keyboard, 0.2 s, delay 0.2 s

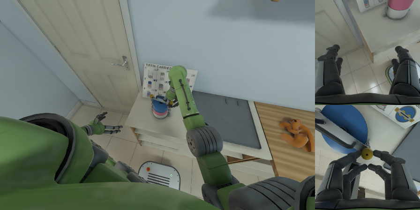R 99 582 402, 1 100 0, 97 -1 24, 26, tips 19 -21 147, 18 20 146, -18 8 142, -18 -8 142. L -302 640 299, 39 68 62, 77 12 -62, 126, tips 18 74 147, 18 -74 147, -18 -74 147, -18 74 147. Base. Camera 773, 0 83 56, 100 0 0

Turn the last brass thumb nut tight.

R> d5 w6 q25 z8 thumb 0 -2 0 index 0 1 0 middle 0 5 1 ring 0 -5 2
